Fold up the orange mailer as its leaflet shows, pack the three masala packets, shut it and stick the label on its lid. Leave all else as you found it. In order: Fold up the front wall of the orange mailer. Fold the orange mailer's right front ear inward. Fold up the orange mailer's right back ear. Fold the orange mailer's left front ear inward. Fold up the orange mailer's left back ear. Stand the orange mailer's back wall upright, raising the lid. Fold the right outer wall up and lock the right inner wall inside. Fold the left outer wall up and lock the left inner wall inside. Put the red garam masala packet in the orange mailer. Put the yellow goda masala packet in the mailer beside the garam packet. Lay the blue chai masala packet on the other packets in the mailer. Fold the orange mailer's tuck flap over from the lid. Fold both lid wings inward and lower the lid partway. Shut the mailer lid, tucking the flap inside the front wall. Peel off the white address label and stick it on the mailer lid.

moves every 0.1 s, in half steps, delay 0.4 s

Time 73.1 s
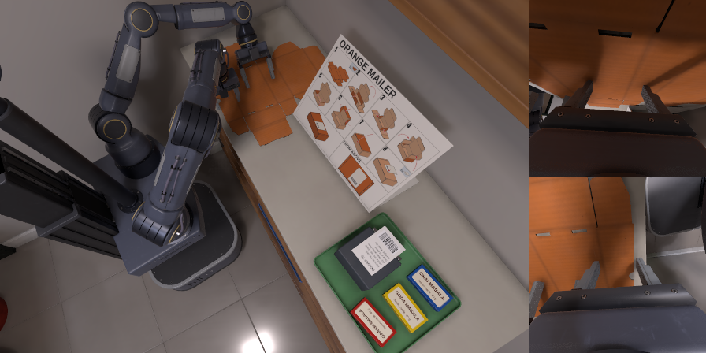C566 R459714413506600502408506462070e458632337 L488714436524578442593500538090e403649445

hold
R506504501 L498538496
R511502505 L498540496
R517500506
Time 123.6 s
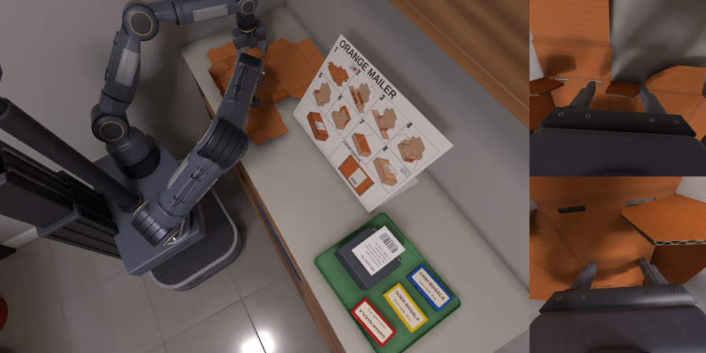C566 R473714428482590540409500458080e472640331 L480708462500600501592499540080e406641434

L461482483492500516509
L458486481491500518500
L465490485492500516500
L476500492
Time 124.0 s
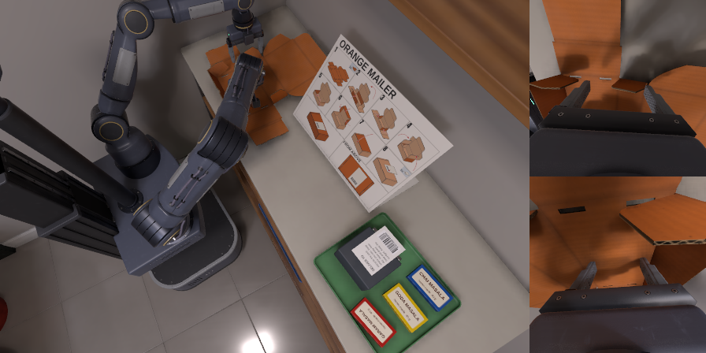C566 R472714428482590540409500458080e472640331 L475703460495600498591505541099e405639433

hold
hold
hold
L475508491496496507500
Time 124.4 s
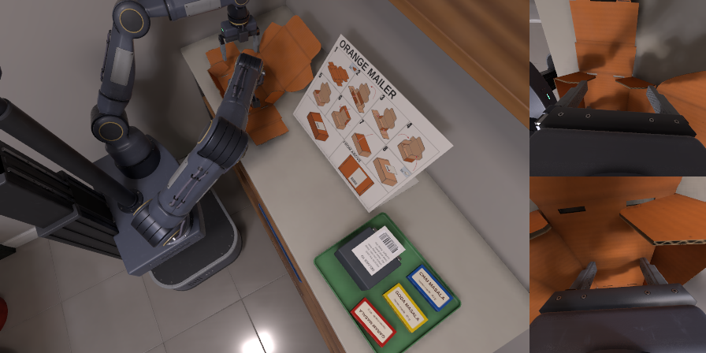C566 R472714428482590540409500458080e472640331 L470699457489599495591512540109e403637433

L460506484496494507500
L454508483
L462514486
L468518487496498510500
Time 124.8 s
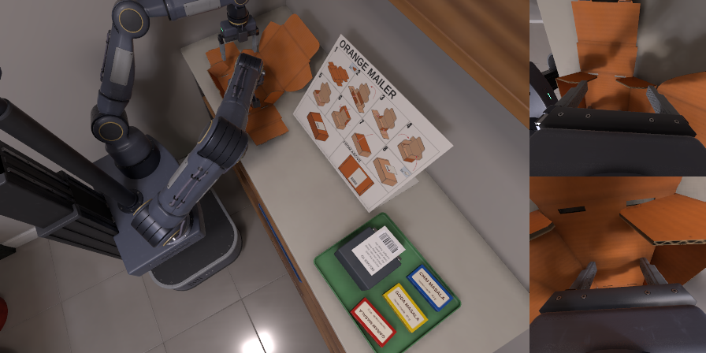C566 R472714428482590540409500458080e472640331 L469699457489599495591512541109e402636433

L474520489497498508500
R500538500 L481522493501500498500
L488526497503500492486
L494524501503500492500
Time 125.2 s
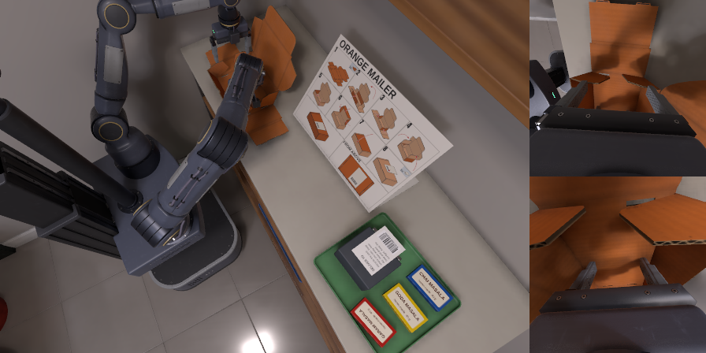C566 R472714428482590540409500458080e472640331 L462698454489599495590512542108e395632431

L501522503501498498473
L504526505501498498500
L504526505502500497474
L501524503502500497500
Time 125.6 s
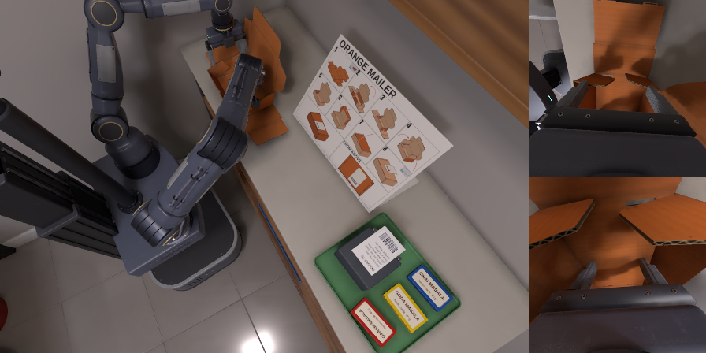C566 R472714428482590540409500458080e472640331 L460700453496600498590504543108e389629430

L501520503500500496496
hold
L499520502
hold
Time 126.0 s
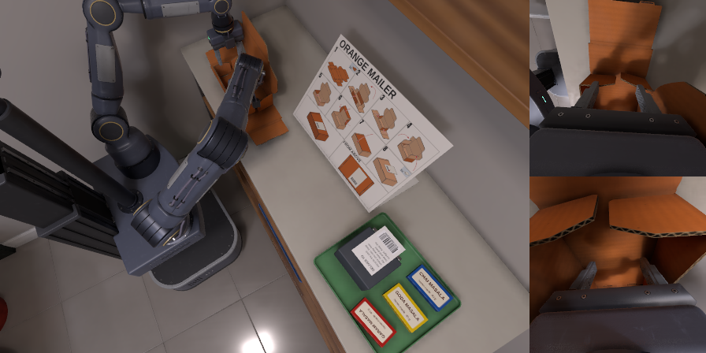C566 R472714428482590540409500458080e472640331 L462701454499600500590501543068e389628430

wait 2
R502518497 L497522501499500502504
R503496492497504498496 L497526501
R507468485496508500500 L497528501
R508436479492514502484 L494530501
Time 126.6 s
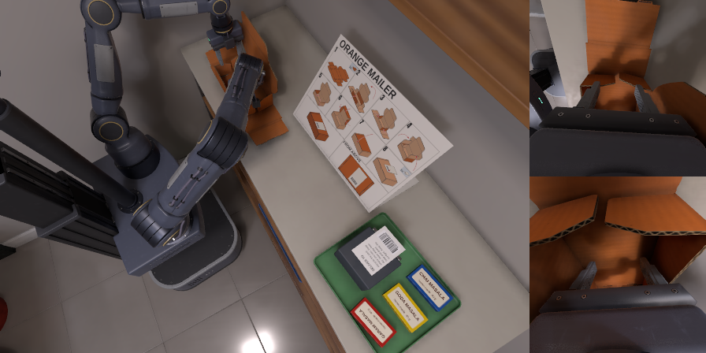C566 R472714428482590540409500458080e472640331 L462701454501600500590499543063e388628430

R512418470486522503500
R516414460481530504489
R524432451480540506500
R529458443481548507490
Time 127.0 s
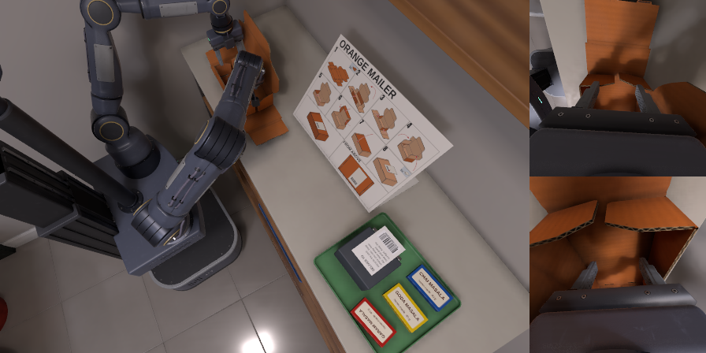C566 R474708425484591537407498463064e469637329 L462701454502600501590498543066e388628430

R535482437483554508500
R539498435486556508491
R539506437487556509500e495488464
R540508436487556509490
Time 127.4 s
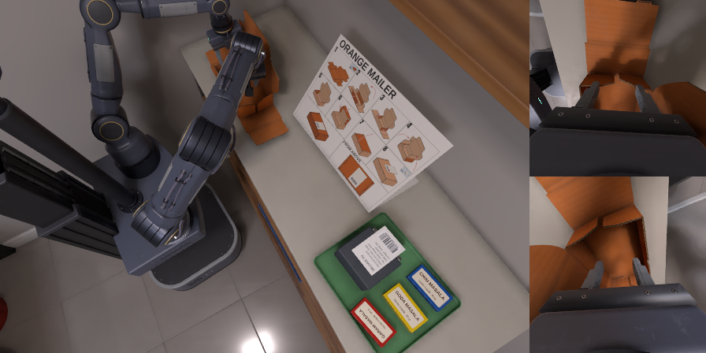C566 R479694415489595528401491491043e463630324 L462701454502600501590498543066e388628430

R539508435487554506500
R538506436487554506490
R538506436489556507500
R539506435487556509494
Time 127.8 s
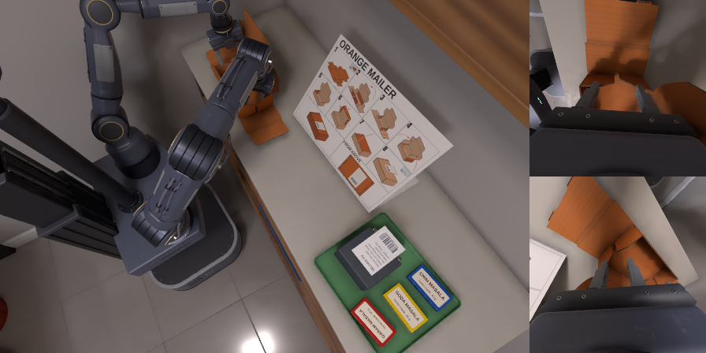C566 R487694401493597523407485533024e461627316 L462701454502600501590498543066e388628430

R538510436487554509500
R538518436489554507495
R531540444490544505500
R523560455492530505500
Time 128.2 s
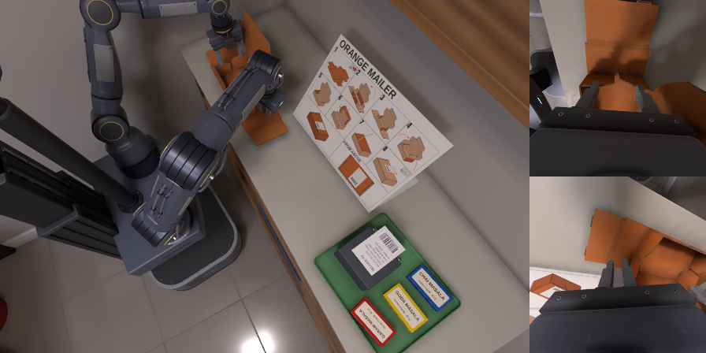C566 R495695387496599516429486569005e459625311 L462701454502600501590498543066e388628430

R514564474496516502500
R507554485
R500530496
hold
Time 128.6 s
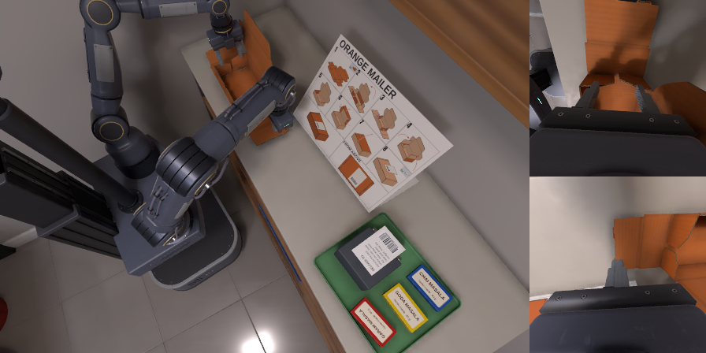C566 R502703375495599510455488589000e460625309 L462701454502600501590498543066e388628430

R499500502
hold
hold
hold
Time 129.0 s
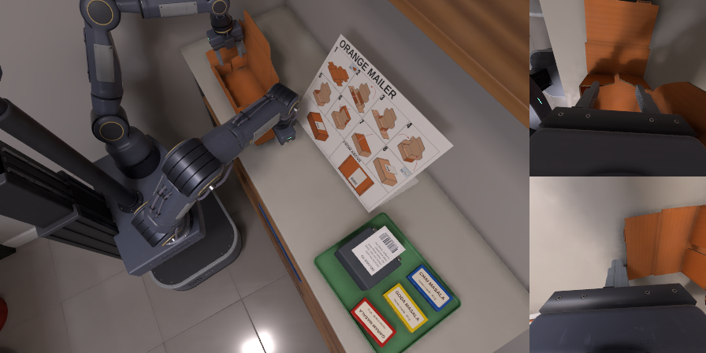C566 R503711373495599510458489590000e461626309 L462701454502600501590498543066e387628430

R499500502
R500500504
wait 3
R498514503
R497526505
R496524507
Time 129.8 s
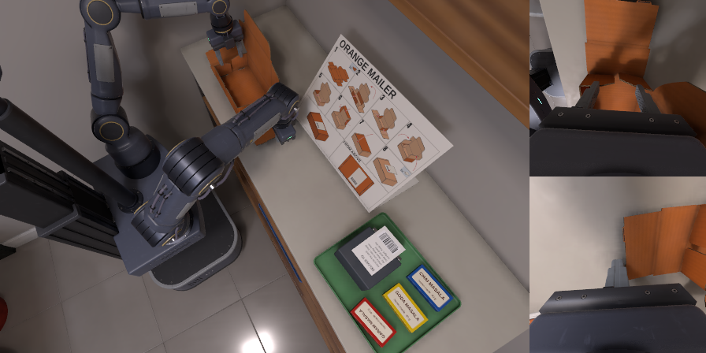C566 R503711374495599510458489590000e462626310 L462701454502600501590498543066e387628430

R495514508502500501500
R494506510503498502500
R494500510506498501500
R493492512513500506500
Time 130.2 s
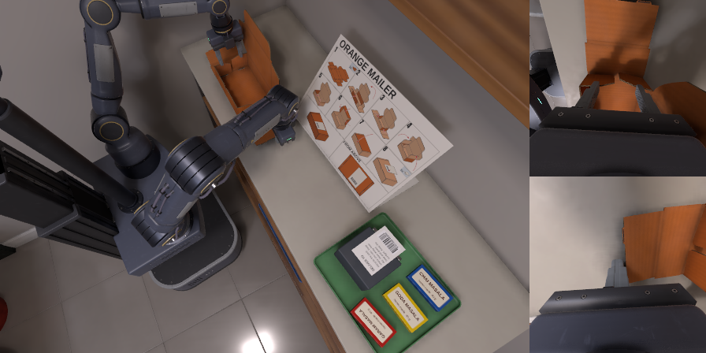C566 R503715375495599510458489590000e463627311 L462701454502600501590498543066e387628430

R494484513519500507500
R494478513524500510500
R493474515526500511514
R492474516526500511500
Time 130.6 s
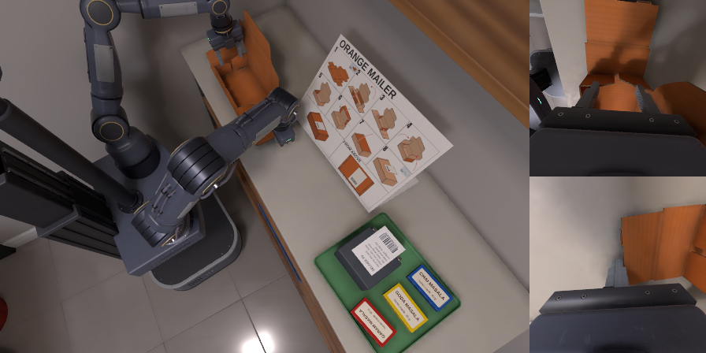C566 R502715376493599515457484589000e463627310 L462701454502600501590498543066e388628430

R492476516522500509538
R496472521521500497500
R499466528521500485540
R499464532523498479540
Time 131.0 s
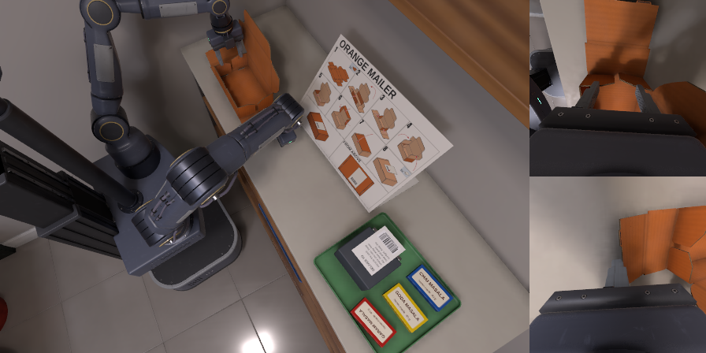C566 R501711378485594531459465585000e464627303 L462701454502600501590498543066e388628430

R499462535525498475533
R493462545524498473500
R486466557523498474500
R477474563522498476500
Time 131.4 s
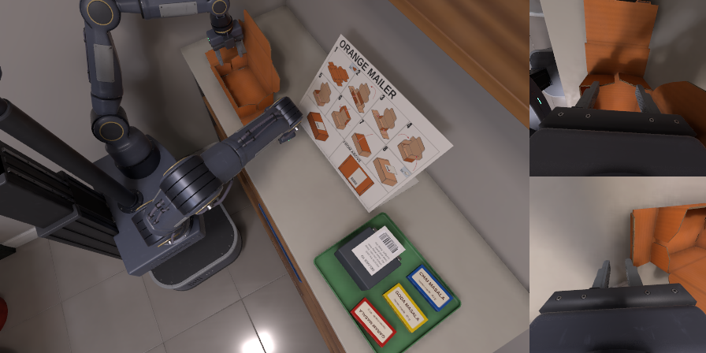C566 R501704383492589545456456578042e460625299 L462701454502600501590498544066e388628430

R475482562521498473500
R475492562518498471500
R477500556515498472493
R477508552513498472500
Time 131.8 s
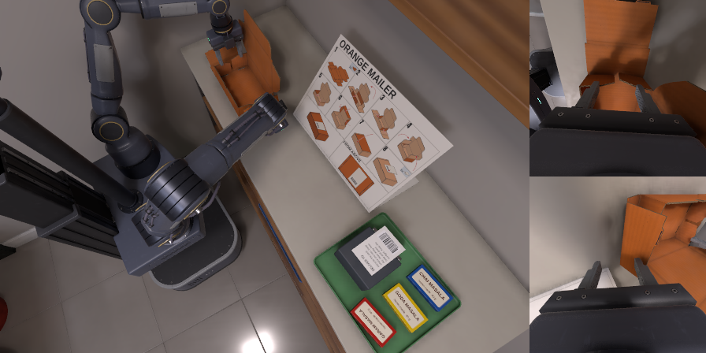C566 R499697393507580560446453569060e456622297 L462701454502600501590498544066e388628430

R479514546510500476484
R477516537504504479500
R476518530497508482492
R480518521488514485500e420482575
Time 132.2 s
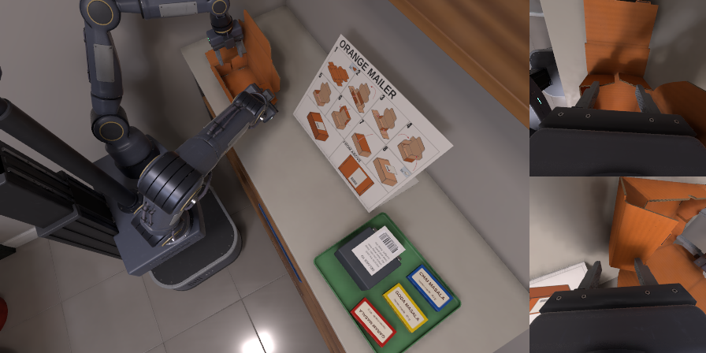C566 R494696406522568569435457563059e453621301 L462701454502600501590498544066e388628430

R490522513480520487500
R497520508479520489500
R499522506482518491500
R500522504485516493500
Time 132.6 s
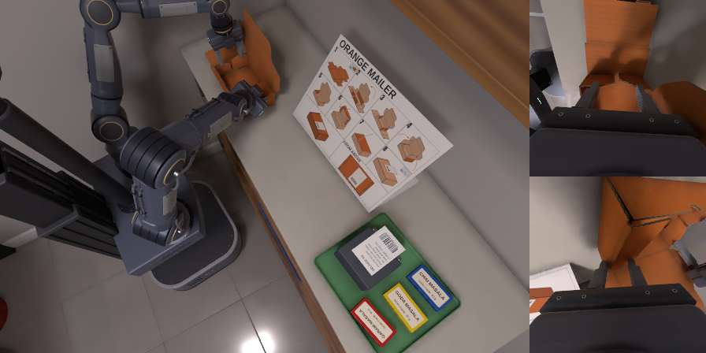C566 R489700412535565567434466567037e441617315 L462701454502600501590498544066e388628430

R501524503486514496500
R501520503489510498500
hold
hold
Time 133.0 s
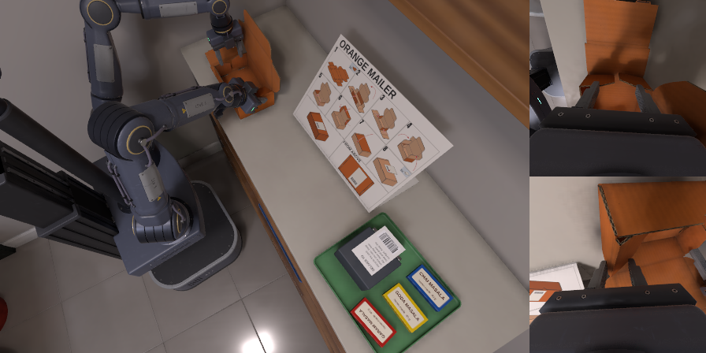C566 R489703413549570552442481579037e425617329 L462701454502600501590498544066e388628430

hold
R504518498489510495490 L496516500
R507530493479520492490 L496504500
R508530486479522492478 L496490500
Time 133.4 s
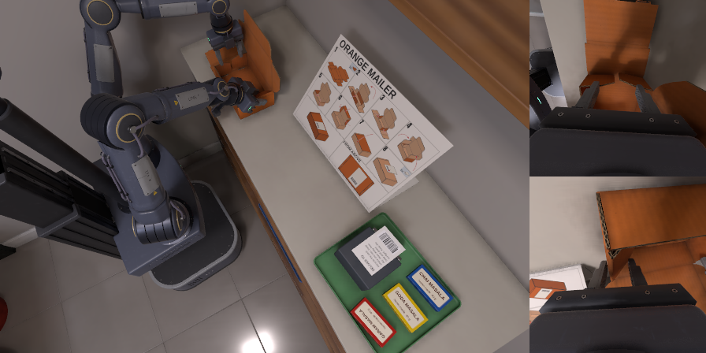C566 R489705413552571547445486583037e421619333 L462701454502600501590498544066e388628430

R511518479487516494490 L497476498
R506508483495508497464 L498466496
R501502491498502499500 L498466496
L499472497
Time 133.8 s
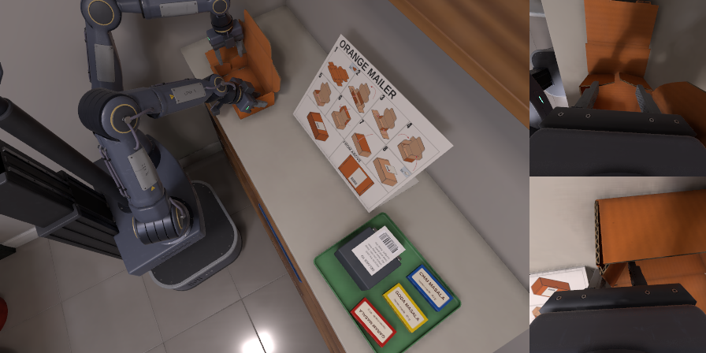C566 R490709412560573533454497589036e415623341 L462701454501600500590499543068e388628430

L499476497
R499498497 L499486497
hold
hold
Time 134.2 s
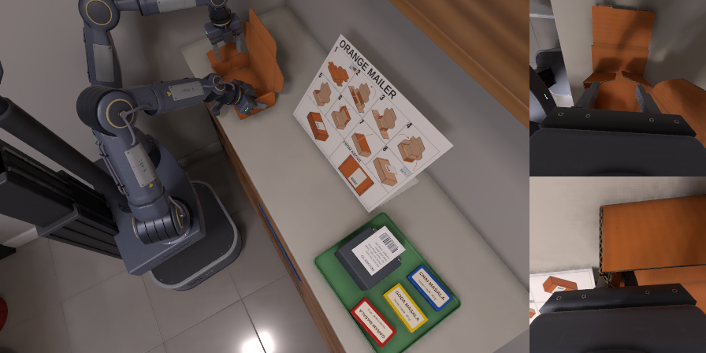C566 R491710410562573530457500590010e413623343 L461694454500600500590500543067e387627429

hold
L499498497
hold
hold
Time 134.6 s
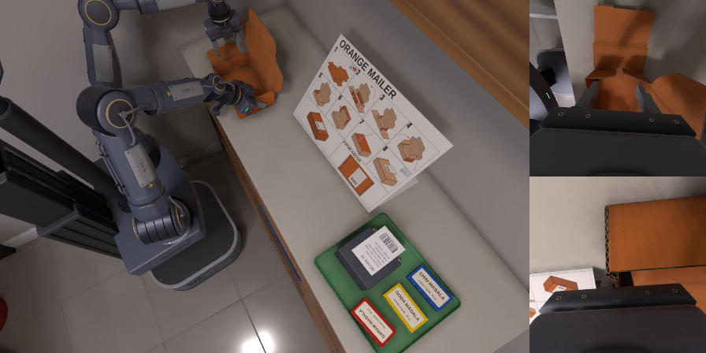C566 R491710410562573529457500590008e413623343 L461692454500600500590500543067e387627429

hold
hold
L499500497
R500500496 L499500494
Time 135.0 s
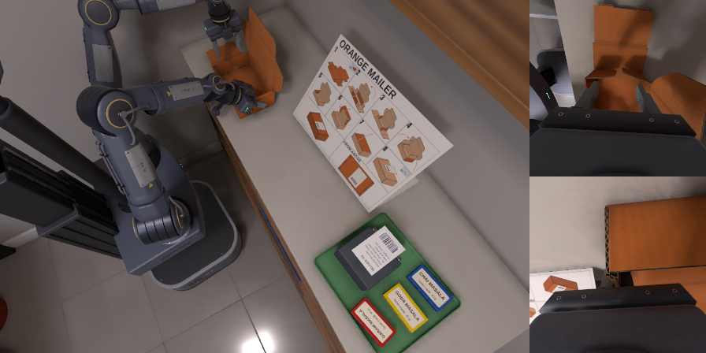C566 R491710410562573529457501590008e413623343 L461692454500600500590500543067e387627429

hold
hold
R498498496
hold
R499500497502500501509 L499498497500496500497
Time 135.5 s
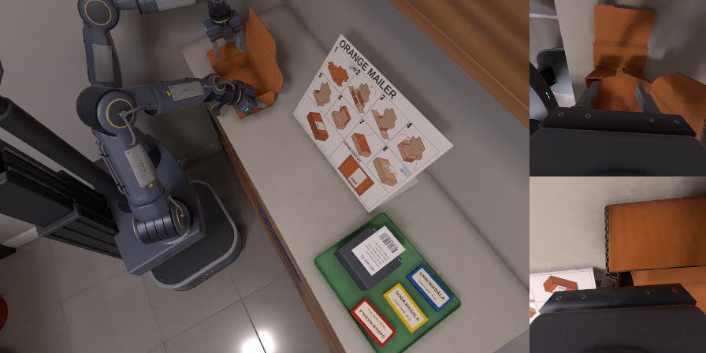C566 R491710410562573529457500590008e413623343 L461692454500600500590500543067e387627429

R499506497 L497498501499476502500
R499512497 L493498503497452501500
R499518497 L492500505496440502497
R500522496 L492500505496440502500
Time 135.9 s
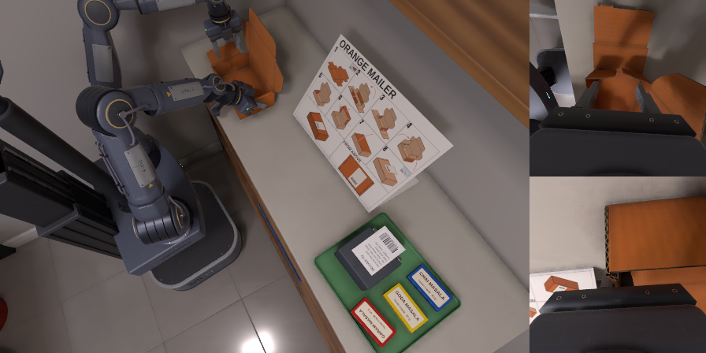C566 R491710409562573529457500590008e413623343 L461692454500600500590500544067e387627429

R500526496 L495500504496442502497
R501528494 L494498506497440501500
R501530494 L494498506496440500497
R503534495 L492498505494440501500
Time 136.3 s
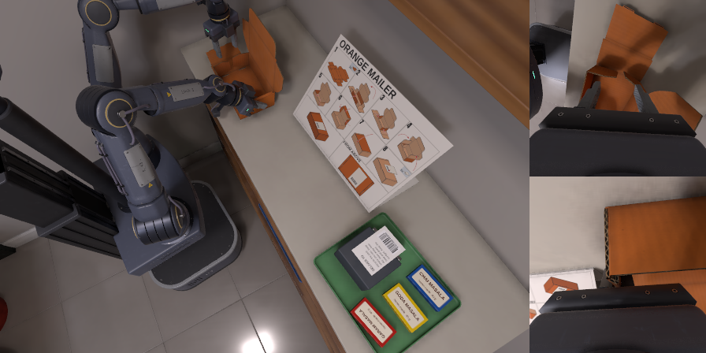C566 R491711409562573530457500590009e413623343 L460692455500600497566502575061e388627428

R503536495 L494500506496440502497
R504536493 L494500506496442502500
L494498506496440502497
R506536494 L496498507497440501500
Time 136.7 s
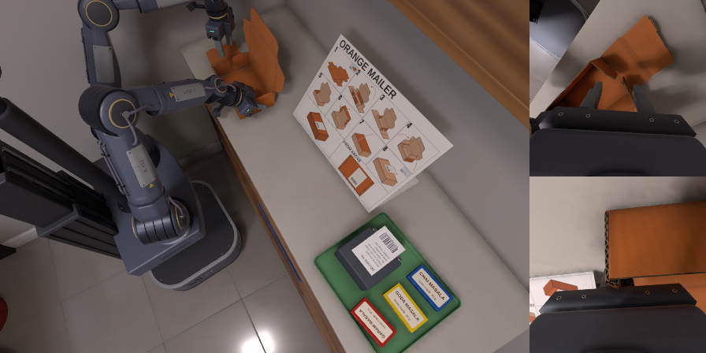C566 R491712409560575529457499590009e415623343 L459692456501600494526506596055e387626428

L497498505497440501497
R506536494 L495498504494444501500
L498500503497466501497
R506534494 L499500502500486500500
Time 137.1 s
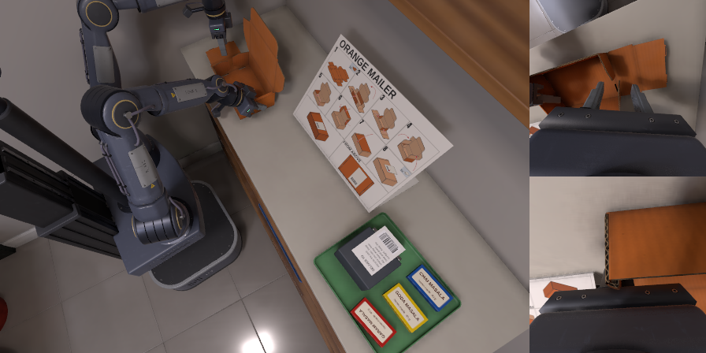C566 R491712409559576529457499590009e416623343 L457692458503600492483508598049e387626427

R505524496 L501498498500498500497
R505514496
R505512496 L501498498500502500497
hold
